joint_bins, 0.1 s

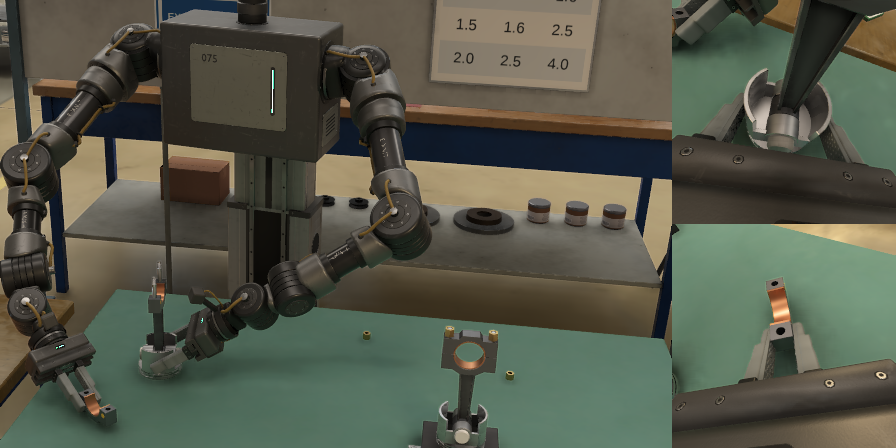R joints 60 18 -101 48 -2 21 -113, 696 -64 24, 42 76 -50, 87 -49 -1, 21. L joints 55 28 -101 87 -5 -1 -124, 518 -6 31, 26 -82 -52, -95 -30 0, 80. Torso joints 795. Camera 1977 725 969, -89 -24 -38, -28 96 4

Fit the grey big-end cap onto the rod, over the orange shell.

130 134 133 137 124 128 137 19 127 129 129 131 130 123 129 152 128
